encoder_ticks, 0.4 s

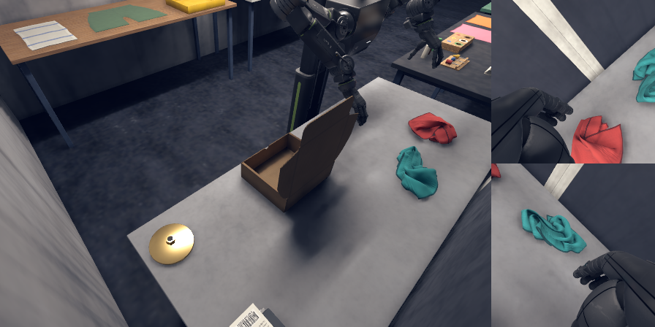R joints 20 122 -52 144 37 -27 76, 335 -364 160, 0 0 -100, 100 0 0, 81, tips 13 -10 103, 18 89 104, 3 90 105, -11 90 102, -24 88 86. L joints 137 9 -110 117 -89 69 -73, 408 -51 313, 0 0 -100, -100 0 0, 81, tips 13 10 103, 18 -89 104, 3 -90 105, -11 -90 102, -24 -88 86. Torso joints 727. Base. Camera 693 -1289 796, -51 48 -71, 68 73 1
2274,3434,1461,3685,2471,1740,2912,81,13,-10,103,18,89,104,3,90,105,-11,90,102,-24,88,86,3611,2145,792,3383,1032,2830,1216,81,13,10,103,18,-89,104,3,-90,105,-11,-90,102,-24,-88,86,727,0,0,2048

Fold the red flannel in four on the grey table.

2274,3434,1459,3683,2471,1743,2911,81,13,-10,103,18,89,104,3,90,105,-11,90,102,-24,88,86,3610,2143,792,3381,1033,2830,1216,81,13,10,103,18,-89,104,3,-90,105,-11,-90,102,-24,-88,86,727,7,34,2044
